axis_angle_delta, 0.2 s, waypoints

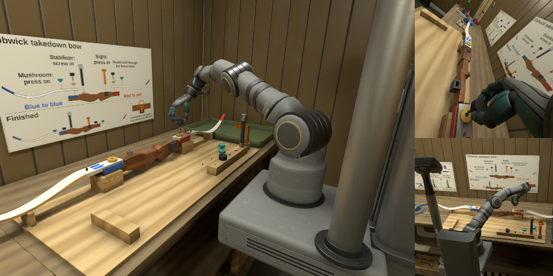R 578 -197 160, -1 0 -100, 59 80 0, 24, tips 14 21 104, 20 58 105, 5 58 105. Base. Camera -30 577 388, 50 -82 -29, -85 -53 3

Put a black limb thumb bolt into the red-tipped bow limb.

position: 0.6 -0.2 -0.2; rotation: 0.26 -0.46 -0.85 0.6; gripper: 1.0; thumb: 0.0 1.7 -0.5; index: -0.1 -0.9 -0.2; middle: 0.0 -0.9 -0.3
base: 0.1 0.1 0.0
